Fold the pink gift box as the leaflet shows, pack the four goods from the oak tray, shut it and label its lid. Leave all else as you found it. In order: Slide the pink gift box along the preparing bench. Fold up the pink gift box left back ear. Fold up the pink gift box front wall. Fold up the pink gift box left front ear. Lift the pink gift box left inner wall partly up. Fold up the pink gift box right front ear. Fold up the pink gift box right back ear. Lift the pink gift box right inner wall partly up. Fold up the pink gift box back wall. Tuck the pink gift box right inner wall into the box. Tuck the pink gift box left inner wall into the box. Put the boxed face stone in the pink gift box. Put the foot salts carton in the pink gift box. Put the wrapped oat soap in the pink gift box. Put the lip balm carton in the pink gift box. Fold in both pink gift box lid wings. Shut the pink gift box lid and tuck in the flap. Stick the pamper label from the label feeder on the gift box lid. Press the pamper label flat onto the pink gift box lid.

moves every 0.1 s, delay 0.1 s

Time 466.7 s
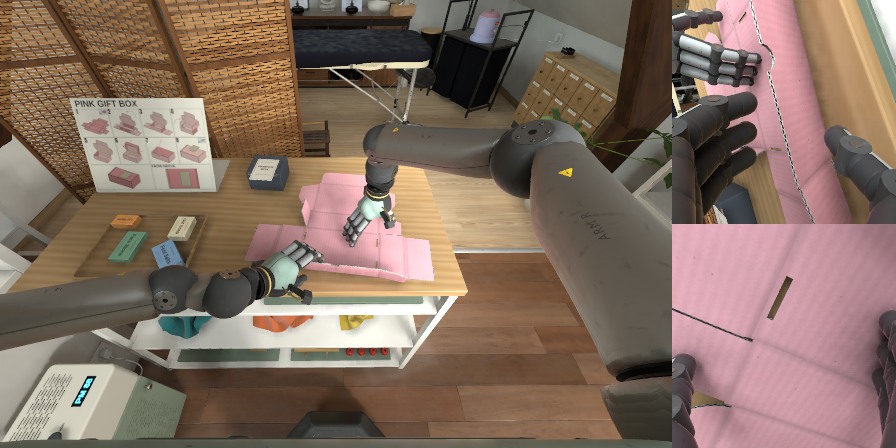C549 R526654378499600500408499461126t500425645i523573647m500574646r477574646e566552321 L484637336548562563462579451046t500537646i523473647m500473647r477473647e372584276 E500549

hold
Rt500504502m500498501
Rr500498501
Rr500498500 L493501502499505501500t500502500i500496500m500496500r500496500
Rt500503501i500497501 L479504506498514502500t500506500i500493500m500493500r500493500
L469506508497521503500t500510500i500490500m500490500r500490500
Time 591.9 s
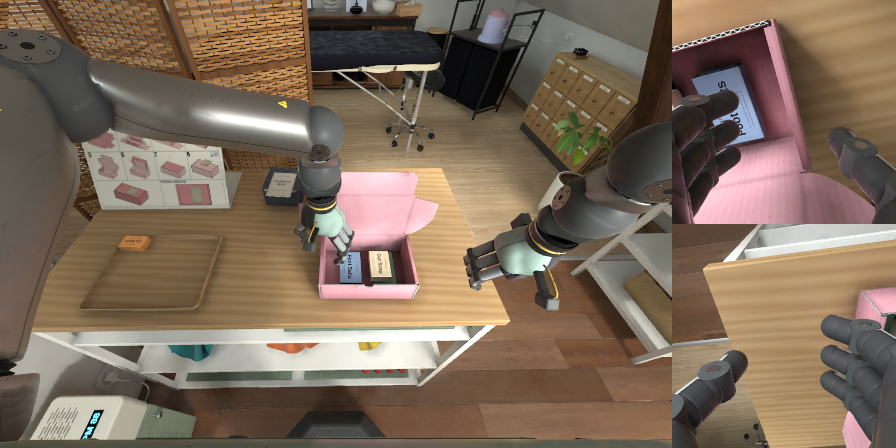C549 R578615316500599517400500503053t500464645i523534646m500534646r477534646e638533264 L491629342500600501407500537064t500542645i523460647m500460647r477460647e427528316 E500549

L437501500499516501500e455493483
L437502503500516500500
L438502507500516500500
L438503510500516500500
L439505511500516500500e466509482
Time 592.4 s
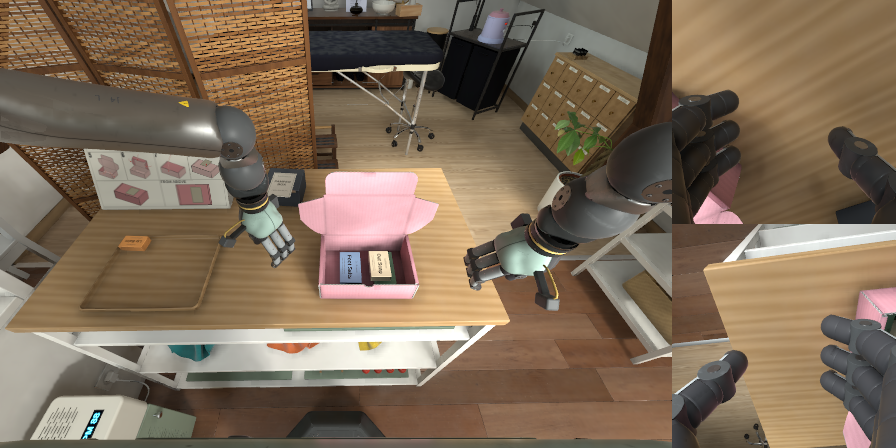C549 R578615316500599517400500503053t500464645i523534646m500534646r477534646e638533264 L458630344500600500422500563064t500542645i523460647m500460647r477460647e402525306 E500549

L439505511500517501500e470511483
L438505512500517501500
L439504512500516500500e476512484
L439504512500516500500e479512485
L439505511500516501500e484510488
